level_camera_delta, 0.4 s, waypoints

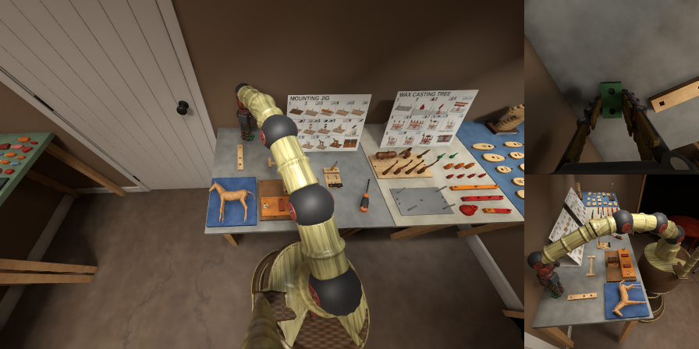R -86 779 752, -1 100 0, -33 0 -94, 39. Base. Head 0 58. Camera 801, 0 86 52, 100 0 0

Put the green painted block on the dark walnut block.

R521460465500513500491 B500500500
